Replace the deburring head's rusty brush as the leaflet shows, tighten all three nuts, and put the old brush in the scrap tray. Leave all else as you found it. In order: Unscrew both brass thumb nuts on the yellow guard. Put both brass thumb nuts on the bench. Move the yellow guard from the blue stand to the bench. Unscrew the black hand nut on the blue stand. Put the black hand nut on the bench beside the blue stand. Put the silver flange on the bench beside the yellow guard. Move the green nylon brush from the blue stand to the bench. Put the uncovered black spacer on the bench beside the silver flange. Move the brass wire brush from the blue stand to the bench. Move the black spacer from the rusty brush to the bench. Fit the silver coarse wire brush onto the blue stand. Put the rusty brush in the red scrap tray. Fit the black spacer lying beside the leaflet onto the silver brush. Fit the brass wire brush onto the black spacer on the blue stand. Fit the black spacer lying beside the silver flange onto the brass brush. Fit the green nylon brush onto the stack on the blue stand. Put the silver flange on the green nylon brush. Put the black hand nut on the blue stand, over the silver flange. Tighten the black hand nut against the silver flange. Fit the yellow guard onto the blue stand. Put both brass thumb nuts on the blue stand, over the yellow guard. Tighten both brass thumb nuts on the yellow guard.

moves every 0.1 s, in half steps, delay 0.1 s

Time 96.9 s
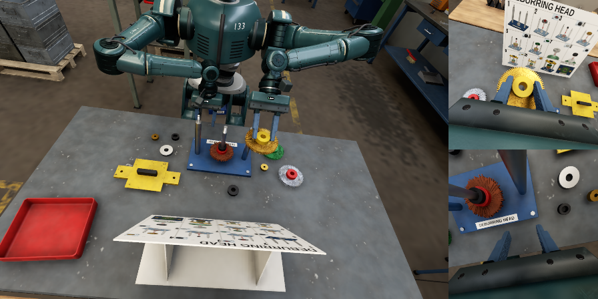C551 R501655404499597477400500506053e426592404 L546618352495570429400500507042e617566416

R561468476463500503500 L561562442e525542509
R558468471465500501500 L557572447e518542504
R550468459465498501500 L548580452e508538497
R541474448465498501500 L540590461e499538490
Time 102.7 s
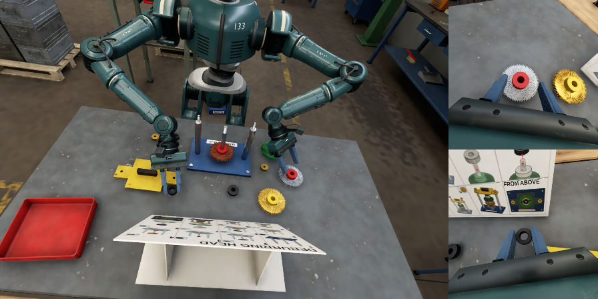C551 R478668330516570430402500478031e415600410 L586665366548570447426500433064e623594416

R513548493
R506532500
R503516500
hold
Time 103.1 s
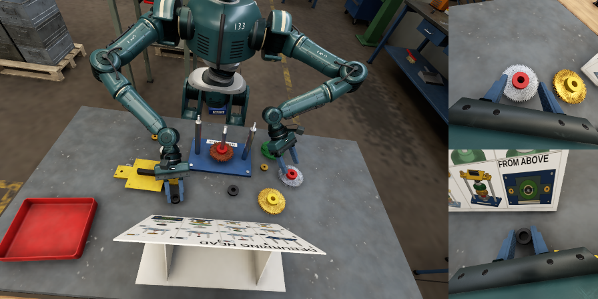C551 R480675329516569430403500477031e418605409 L585665366548570447426500433064e623594416

R501504501
hold
R501504501500500500518
R501502501
hold
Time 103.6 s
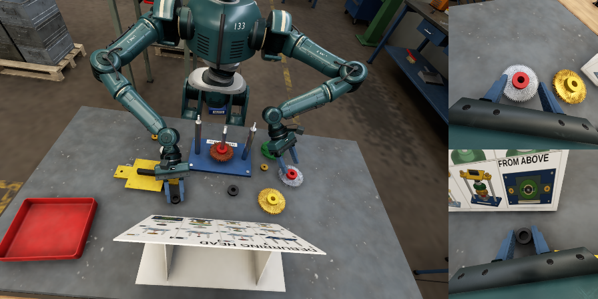C551 R480675330516569430403500477042e418605410 L586665366548570447426500433064e623594416

hold
R501496499
hold
R500500500
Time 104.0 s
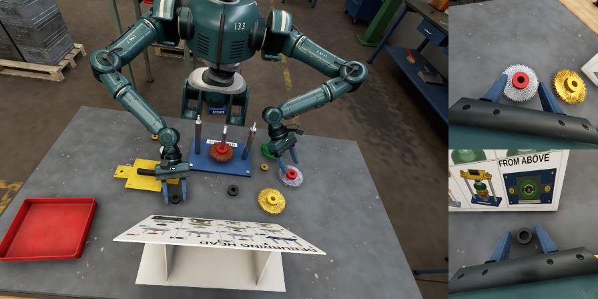C551 R480675329516569430403500477049e418605409 L586665366548570447426500433064e623594416

hold
hold
R500482500
R500462500500500500514
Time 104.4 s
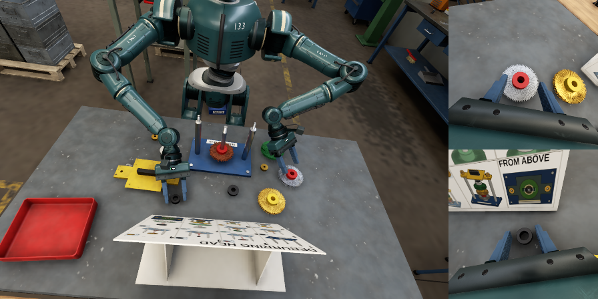C551 R480675330516570430403500477049e418605409 L586665366548570447426500433064e623594416

R503438497e496456496
R507422496501502499500
R514406494501506499500
R521400496500506500500
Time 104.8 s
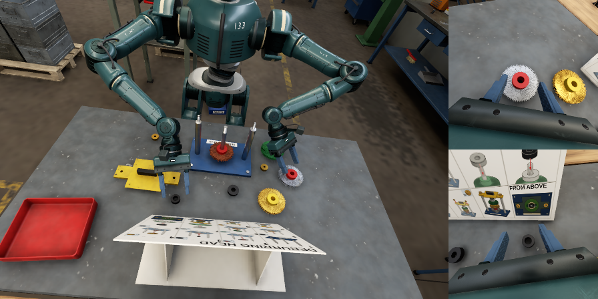C551 R481660329516570430402500478063e416596409 L586665366548570447426500433064e623594416

R531398497500506500500
R535400502500506500500
R542404509501506501500
R548408517500508500500
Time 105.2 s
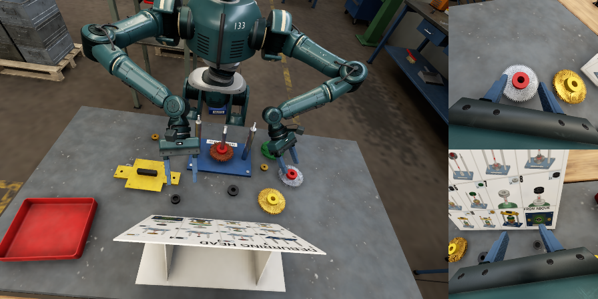C551 R489636329512570429401500483063e420582407 L586665366548570447426500433064e623594416

R554418531500508500500
R556428546500508500500
R556446562500508500500
R556466577500508500500e535462499
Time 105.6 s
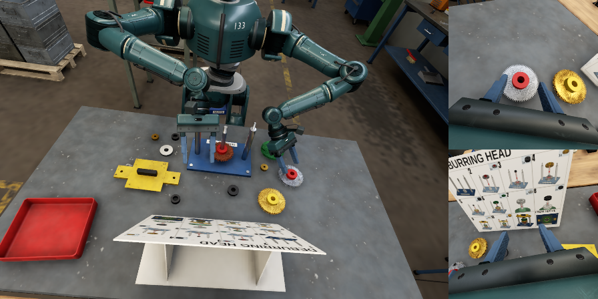C551 R499622337508570429401500489063e426575406 L586665366548570447426500433064e623594416

R552488587500508500500
R546506592500508500500
R541524592500506500500
R534538591501506501500
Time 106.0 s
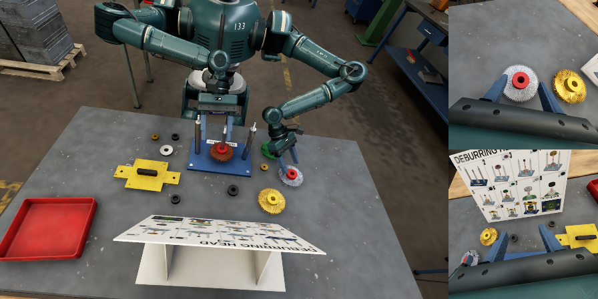C551 R510620356504569428400500495063e433569406 L586665366548570447426500433064e623595416

R528554588501508501500
R524562581500508500500
R519572574500506500500
R515580567500506500500
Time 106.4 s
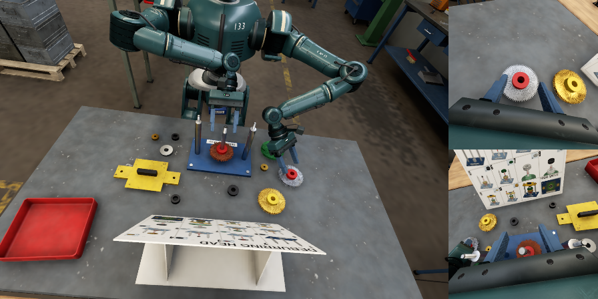C551 R516632374500569428400500500063e443572403 L586665366548570447426500433064e623594416

R511588554500506500500
R507590541500506500500
R504576524
R501554513501502501500
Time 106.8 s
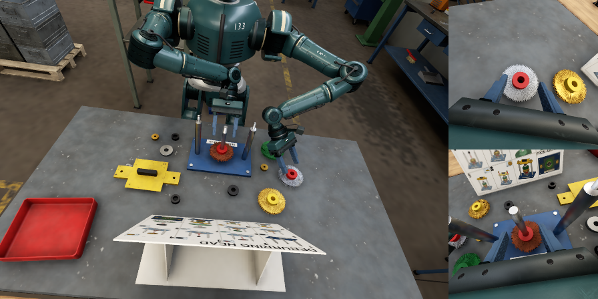C551 R518650384497569428400500504063e454582400 L586665366548570447426500433064e623595416

R501528504
R500508500
R500502500501500499500
hold
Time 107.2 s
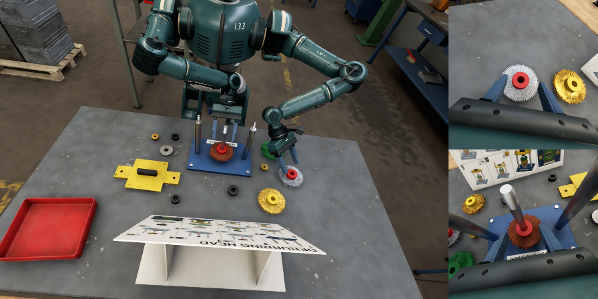C551 R518656385496570428400500505063e456586400 L586665366548570447426500433064e623594416

hold
hold
R497512489 L509512494
R497524477 L516524487
R499530473 L520532486
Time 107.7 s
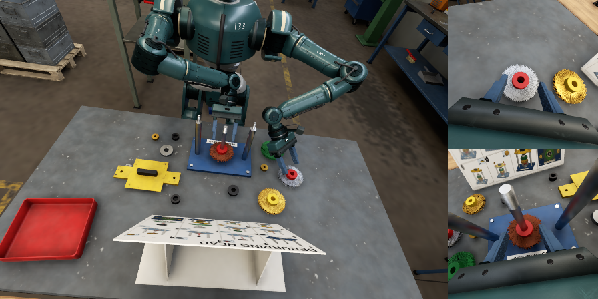C551 R518656384497570428400500505063e456587400 L586666365548570447426500433064e623595417

R499528473 L517530486
R499522482 L513522490
R499514487 L507514493
R500506494
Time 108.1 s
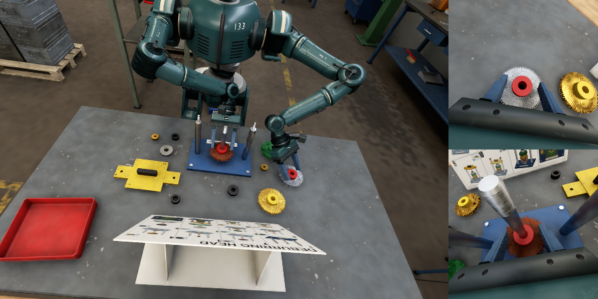C551 R517663379497570429400500505063e455590400 L590673362548570447426500433064e623597417

hold
R500500500 L500500500
R500500500500500500466 L500500500500500500466
hold
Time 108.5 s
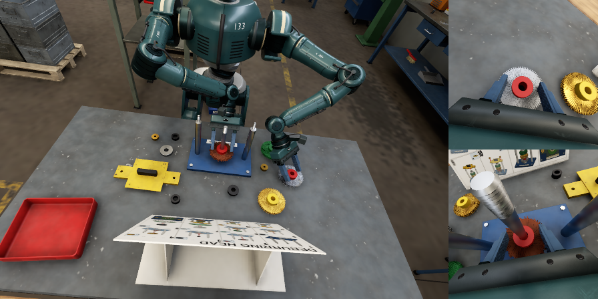C551 R517663378497570429400500505063e455590400 L590673362548570447426500433060e623597417

hold
hold
hold
hold
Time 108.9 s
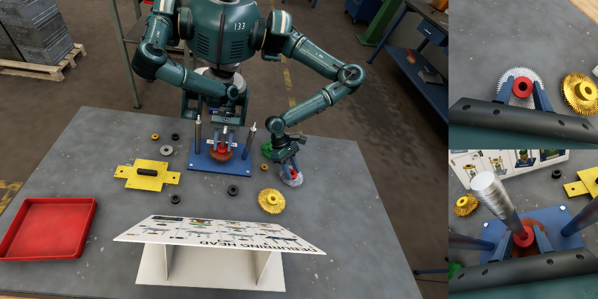C551 R517663378497570429400500505041e455590400 L590673362548570447426500433039e623597417

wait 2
R500480500
R500458500
R500436500
R500426500 L500498500
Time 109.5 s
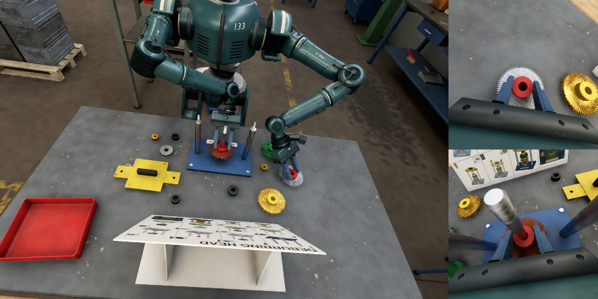C551 R517657378497570429400500505041e454585400 L590673362548570447426500433039e623597417

R500420500 L500488500
R500420500 L500472500
R500420500 L496446499499506501500
R500422500 L490424499500512500500
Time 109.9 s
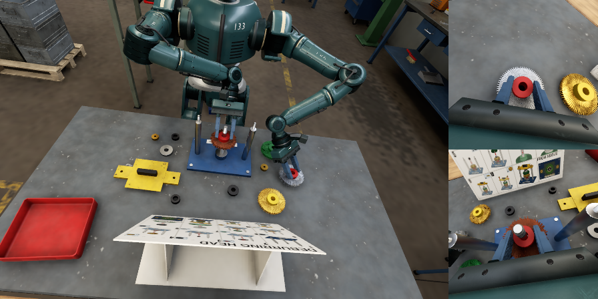C551 R517643378497570429400500505041e451578401 L590671362548570447426500433039e624596418

R500422500 L482408496499516499500
R499424499e487468510 L470404493499518499500
R490428484 L460406491500520500500
R479438467 L452408488500520500500
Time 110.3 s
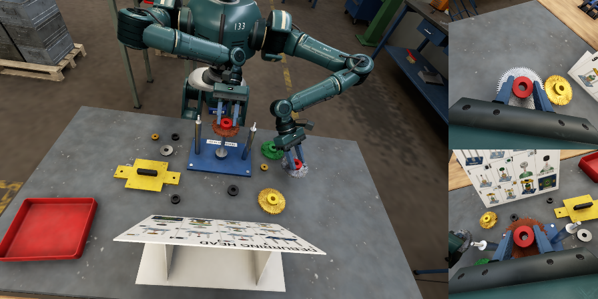C551 R517624378497570429400500505041e446568404 L585650361540570441418500443039e628587422

R461454446 L443412488499520499500
R445470428 L435418488499522499500e480456483
R433486420 L425424490500524500500
R428498422 L421428491500522500500
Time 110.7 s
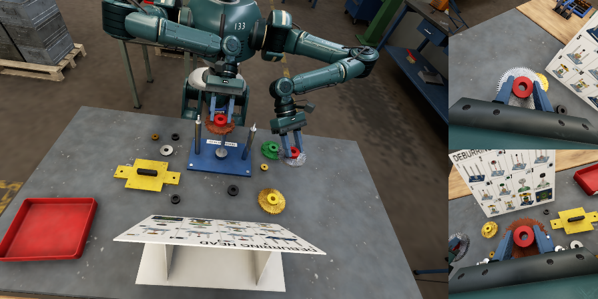C551 R508616365497570429400500505041e434566407 L572632358531570435410500457039e624578419

R425508425 L417434493500522500500
R424514429 L411442495500524500500
R421518432499504501500 L404450500500524500500
R420522436500508500500 L401460505500524500500
